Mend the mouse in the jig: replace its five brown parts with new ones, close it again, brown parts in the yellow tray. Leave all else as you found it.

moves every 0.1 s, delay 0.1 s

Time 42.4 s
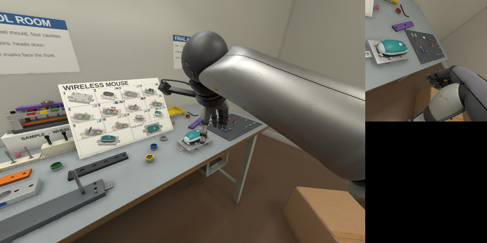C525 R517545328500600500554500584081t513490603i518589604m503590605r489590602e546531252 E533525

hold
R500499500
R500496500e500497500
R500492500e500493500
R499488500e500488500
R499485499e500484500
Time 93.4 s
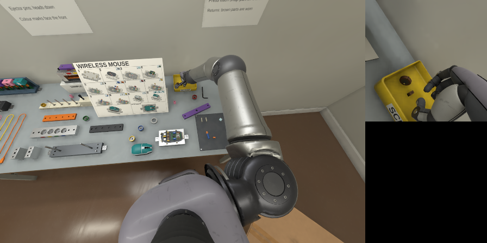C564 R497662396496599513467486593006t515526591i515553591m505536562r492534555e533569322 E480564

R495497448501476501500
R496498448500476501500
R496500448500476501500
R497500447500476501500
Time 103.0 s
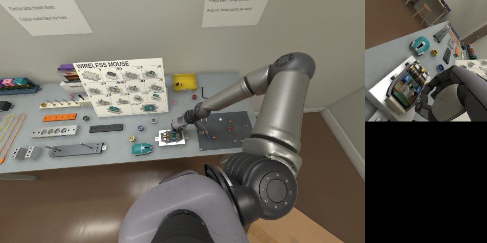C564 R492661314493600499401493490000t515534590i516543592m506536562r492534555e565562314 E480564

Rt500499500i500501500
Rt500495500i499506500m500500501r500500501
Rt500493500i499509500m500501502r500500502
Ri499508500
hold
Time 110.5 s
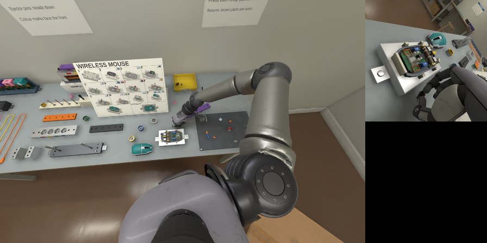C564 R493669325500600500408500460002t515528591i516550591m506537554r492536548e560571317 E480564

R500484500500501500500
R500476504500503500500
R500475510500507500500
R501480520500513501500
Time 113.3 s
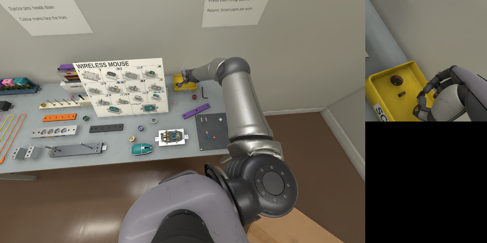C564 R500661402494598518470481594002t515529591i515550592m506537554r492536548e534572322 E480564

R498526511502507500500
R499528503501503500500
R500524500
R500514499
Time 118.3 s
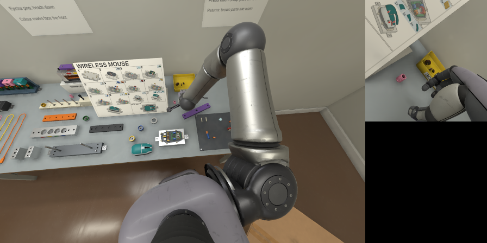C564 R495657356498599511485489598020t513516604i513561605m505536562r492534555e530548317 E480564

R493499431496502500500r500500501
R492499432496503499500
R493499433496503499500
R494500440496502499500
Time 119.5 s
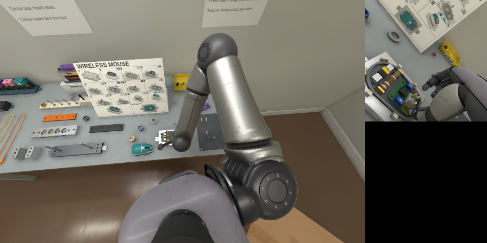C564 R491659309500600502491498600021t512516604i513563605m505536563r492534556e518554317 E480564

R499508500499499500500
R499513500
R500513500
R500511500
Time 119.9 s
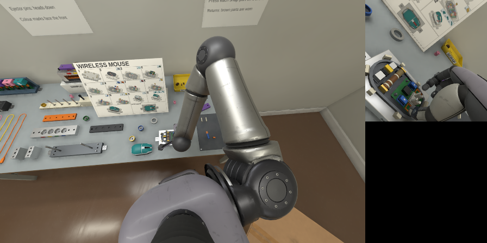C564 R491663309500600501490499599021t512516604i513563605m505536563r492534556e517556318 E480564

R500507500
hold
hold
Ri499501501
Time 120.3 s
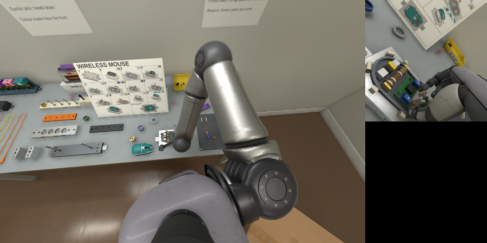C564 R491665310500600501490499599021t512515604i513563605m505536563r492534556e516558319 E480564

hold
hold
Rt500505500
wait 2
Rt500504500
Rt500504500
hold
Rt501504500
Rt501505500
hold
Rt501501500i501497500
Rt501507498i501490498m500500499r500500499
Rm500500498
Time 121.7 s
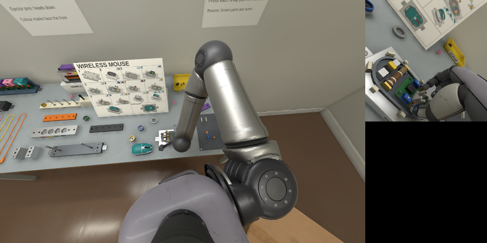C564 R491665310500600501490499599018t512520605i512564606m505536563r492534556e516558319 E480564

Rt501508498i501490498r500500498
Rt501510498i501492499m500500498
R500502500t501511498i501491499r500500498
Rt501512497i501490498
Rt501514497i501489497m500500499
Rt501515497i501488497
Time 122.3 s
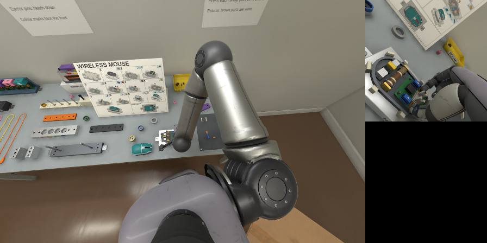C564 R491665310500600501490499599016t512519604i513560605m505536559r492534553e516558319 E480564

Rt502516496i502486497
hold
Rt502518495i502484496m500500499r500501499
hold
R499502500t502520494i502482495
Rt502521493i502481494
R499501500t502522493i502480494m500500499r500500499
R499500500t502524492i503479493
R500499500i503478493
Rt503526491i504477492
R499498500i503476492
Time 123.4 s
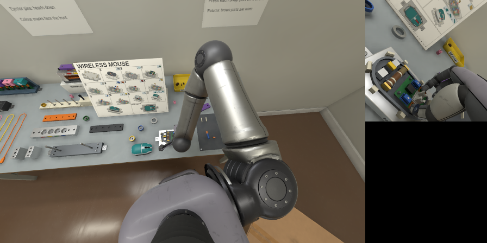C564 R491665310500600501490499599016t512520604i513560605m505536558r492535551e516558318 E480564

Rt503528490i504475491
Rt502529489i503474490m500501499
R499497500
Rt502531488i501472489r500500499
Rt502532487i502471488
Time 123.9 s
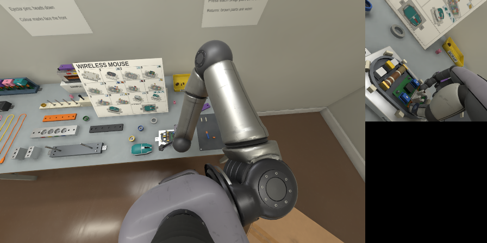C564 R491664310500600501490499600016t514520605i516559605m505537557r492535551e516558318 E480564

R498496499
Rt504534486i504470487m500500499
Rt505535485i506469486
hold
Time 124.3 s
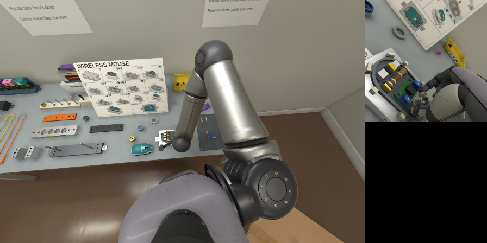C564 R491664309499600501490499599016t511519605i512559605m505537556r492535550e517558318 E480564

Rt505537483i506467484r500500499
R501500500
Rt505538482i506465483
Rt505539481i506465482m500500499
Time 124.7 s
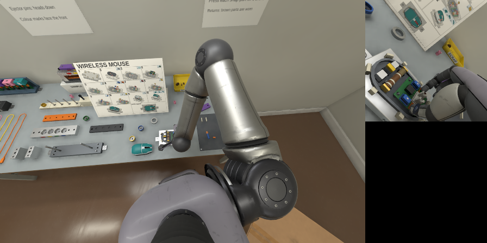C564 R491664310500600501490499599016t512519605i512559605m505537556r492535549e517557318 E480564

Rt505540480i506464481r499501499
Rt505540479i505463480
R499497499t505541478i505462479m500500499
R500492499t505537482i505465483r500500499
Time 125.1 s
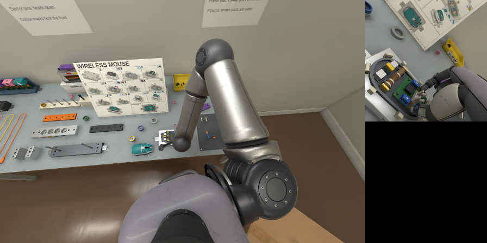C564 R491663310500600501490499599016t512520605i514560605m505537555r491536548e517557318 E480564

R500485500t504533486i504469487m500500498e507487498
R500478500t503530488i503473489e510480496
R499479504500497500500t503527490i504475491r500501499e512478496
R498486510500492500500t503525491i503477492
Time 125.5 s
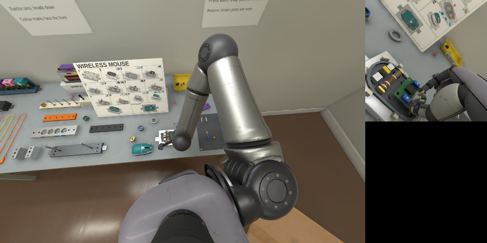C564 R491659310500600501490499599016t512520605i513560605m505537553r491536548e519553318 E480564

R496495517500486501500t503523492i500478492m500501500
R496501523500481501500t504522493
R496503527500479502500i502479493
R496504529500478501500t503522493
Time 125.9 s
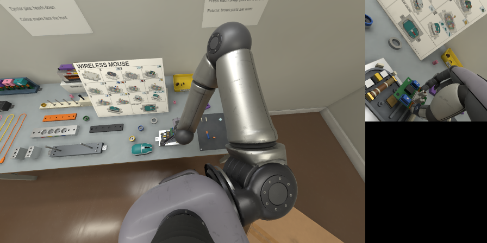C564 R490656315499600501476499597016t512520604i513560605m505538553r491537547e523548317 E480564

R496504529500477501500t503521493i503480494
R495504529499477501500
R496504529499477502500
R496505529499477502500
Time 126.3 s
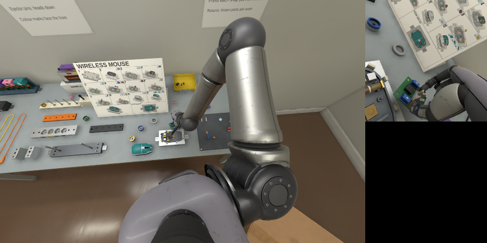C564 R489658325497600500451499587016t512520604i514560606m505538553r491537547e529546317 E480564

R496506528499478501500t502520494i501481494
R496508528499478501500
R496513525500480501500
R498522520500484501500
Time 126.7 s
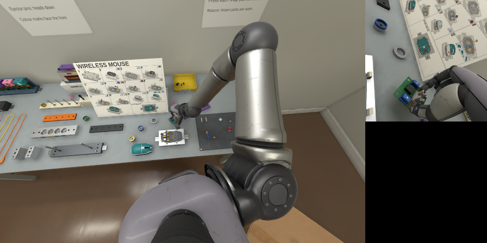C564 R487660335496600497429499570016t512520604i513560605m505538553r491537547e537549318 E480564

R499526513500490501500
R499526506500495500500
R499518502500498500500
R499509499
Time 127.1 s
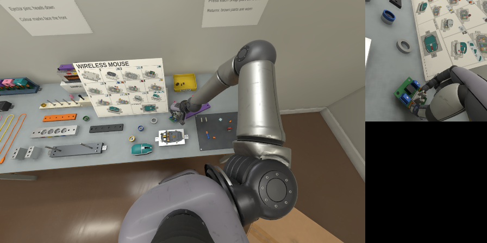C564 R487667341495600496419499559017t512520605i512560605m505538553r491537547e542560320 E480564

hold
hold
hold
hold
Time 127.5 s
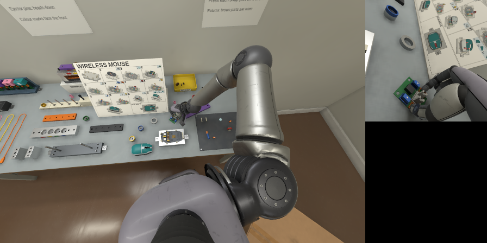C564 R487671341495600496419499558017t512520605i512560605m505538553r491537547e543563321 E480564

Rt502518495i503483495m500499501r500499501
Rt501510498i502491498m500499504r500498503
Rt500499500i501500500m500499508r501497506
Rt500496500i499503500r500499505
Rt500495500m500500505r500499505
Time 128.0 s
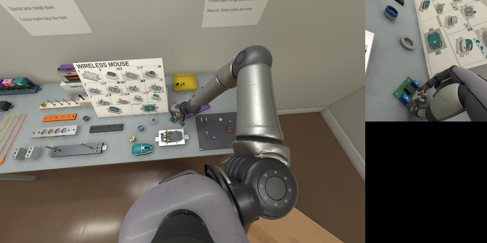C564 R487671341495600496419499558016t512520605i513560605m505537556r491534550e543563321 E480564

Ri499503500m500500503r500500504
Rt500498500
hold
R499495500
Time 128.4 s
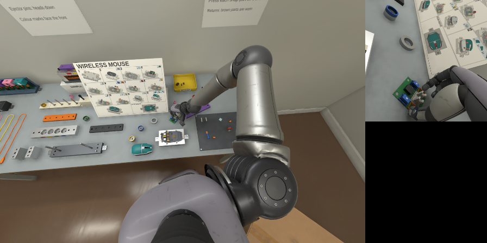C564 R487671341495600496419499558022t512515605i512563605m505537562r492534555e543563321 E480564

R499488500
R499480499
R499476498
R500479499
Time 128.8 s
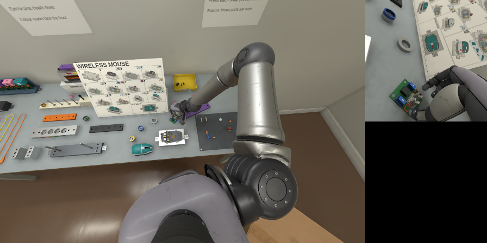C564 R487669341495600496419498558022t512515605i512563605m505537562r492534556e543560320 E480564

hold
R500495499
hold
hold
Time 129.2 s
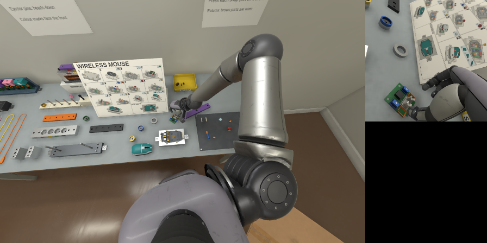C564 R487663341495600496419499558022t512515605i512563605m505537562r492534556e543555319 E480564

hold
Rt500497501i500504501
Rt500490501i500512501
Rt500481500i500520499
Rt500478498i500521497
Rt501482498
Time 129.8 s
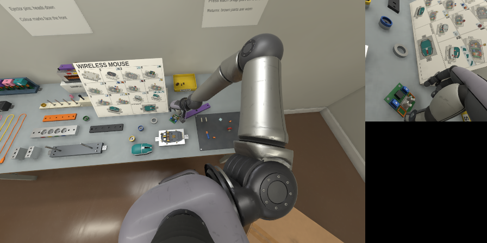C564 R487663341495600496419499558041t512503606i512578606m505537562r492534556e543555319 E480564

hold
hold
Rt500499500
hold
Rt499504501i500498501
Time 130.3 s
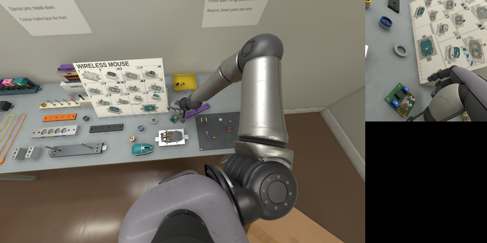C564 R487663341495600496419499558061t513489603i512588603m505537562r492534556e543555319 E480564

R498499497501498500500t500510500i500489498
R497499493501496501500t500513495i500482489
R495498486502492502500t500511494i500484487
R494498479503488504500i501490489
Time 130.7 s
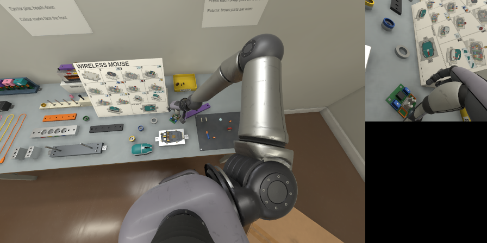C564 R486663340495600497417498556044t512499602i512573599m505537562r492534556e544555319 E480564

R492498472504484505500i501490496
R491498468505481506500i501490499
R490498466505480506500t498495491i501488500
R490497466505479507500t499499487i501488500
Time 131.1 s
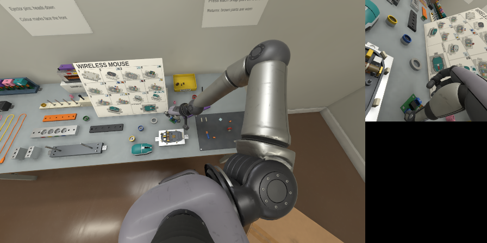C564 R484662331489599500408490538029t513507602i514561592m505537562r492534556e549558319 E480564

R490497466504479507500t501508490i501495500
R491497466503479507500t501510494i501495500
R491499468502481507500t501510497i500497500
R491501470502482507500t501511499i500497500
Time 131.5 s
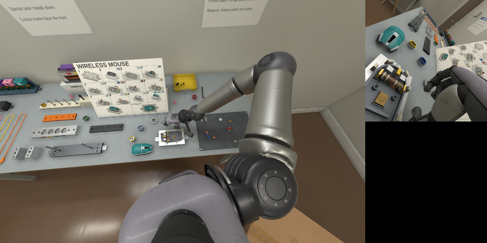C564 R480661319481598501403481514019t514513591i515553592m505537562r492534556e557564317 E480564

R493505476502486506500t501511500
R496508484501490504500t501511500
R498508491t500499499i501497499
Ri500499500
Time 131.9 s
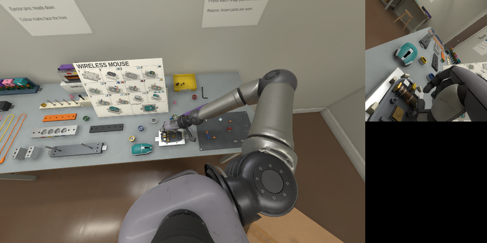C564 R478663311474597499403474497006t515526591i515551592m505537562r492534556e565575314 E480564

R498501498500499500500t500501500
Rt500503500
hold
Rt500503500
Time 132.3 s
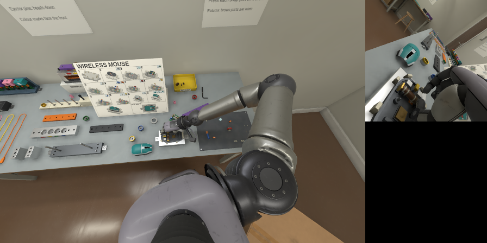C564 R478664311474597499403474496006t514525591i515550592m505537562r492534556e567578314 E480564

R499504499t500501499i500498499
R499511499t501505498i501494497m500500498r500500498
R499514499501500500500t500501500i500501500m500500501r500500499
R499512500t500501501m500500501r500500501
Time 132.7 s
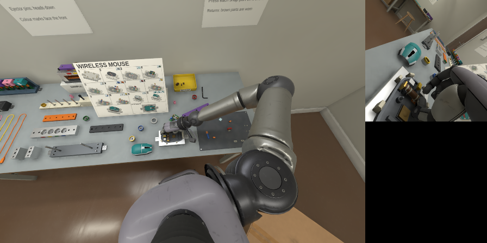C564 R478666311474597499403474496001t515528589i516547590m505537561r492534555e567580313 E480564

R499507500m500500501r500500501
hold
hold
hold
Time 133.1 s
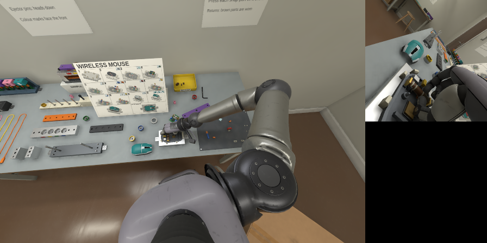C564 R478668311474597500404474496002t515529590i515550591m505537562r492534556e566583313 E480564

Rt499505500i500496501
hold
Ri500496501
Rt501504497i501496498
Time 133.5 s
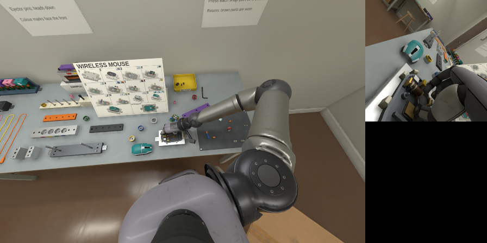C564 R478668311474597500404474496000t515530591i515549592m505537562r492534556e567583313 E480564

Rt501511493i502490493m500500498r500500498
Rt502517489i503485489m500500497
Rt502518488r500500497
R499500499i503484490m500500497
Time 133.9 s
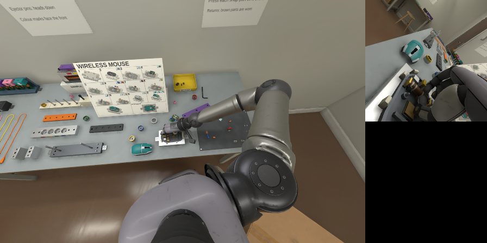C564 R478668311474597500404474496000t515530591i515549592m505537560r492534554e567583313 E480564

R499498499i503484489m500500497r500500498
Rr500500498
R499497499m500500497r500500498
R499497499t502515490i503486491r500500498
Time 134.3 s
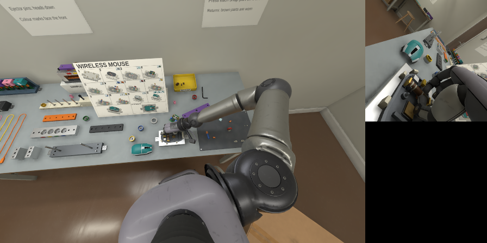C564 R478668311474597499403474496000t515530591i516549592m505537557r492534551e566582313 E480564

R499496499t502514491i503487492m500500498r500500498
Rt502516490i503486491m500500498r500500498
Rt503518488i504484489m500500498r500501498
R499497499m500501498
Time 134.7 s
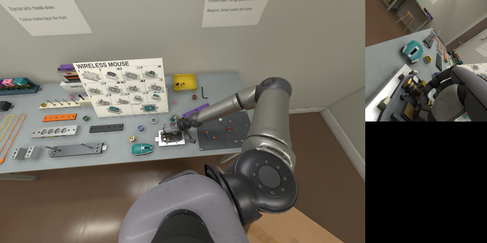C564 R478668311474597499403474496000t515530591i515548592m505537554r492534549e566582313 E480564

Rr500501499
R499497499r500501499
R499497500
hold
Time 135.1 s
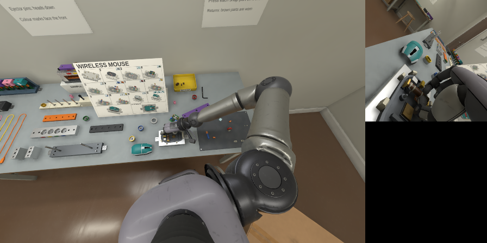C564 R478667311474597499404474496000t514530591i515548592m505538553r492535548e566581314 E480564

hold
hold
Rt502517489i503486491r500501499
Rt501508496i501493497r500501500
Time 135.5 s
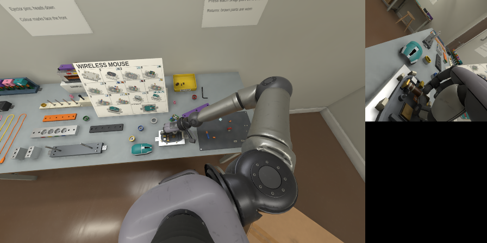C564 R477667311474597499404474496000t515530591i515548592m505538553r492536547e566581314 E480564

Rt500499500i500501500r500499500
Rt500498500i500502500r500499501
Rt500497500i500504500
R500500499t500497500
